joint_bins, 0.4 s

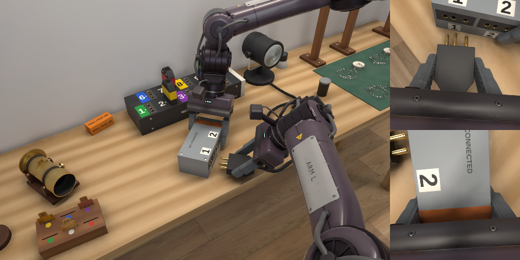R joints 64 47 -79 66 -68 6 -161, 548 -271 23, 2 34 -94, 100 -6 0, 75. L joints 44 -11 -87 70 -28 -83 -63, 450 -192 32, 64 4 -77, 6 -100 0, 51. Torso joints 684. Camera 389 320 600, 23 -71 -67, -96 -27 -5

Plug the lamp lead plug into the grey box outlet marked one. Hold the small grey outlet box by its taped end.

128 128 128 128 128 128 128 151 133 145 133 150 115 139 119 96 128
